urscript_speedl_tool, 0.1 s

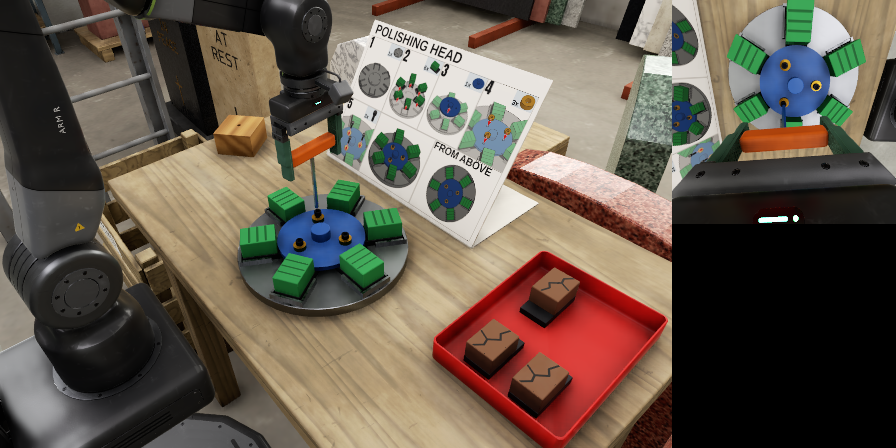R -67 463 732, 0 100 -2, -71 -1 -70, 95. Base. Camera 631, -4 64 77, 100 6 0

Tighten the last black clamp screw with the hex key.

speedl(in_tool([-0.001, -0.003, 0.007, 0.02, 0.02, -2.06]), a=5)
rq_move(57)
set_base([0.000, 0.000, 0.00])
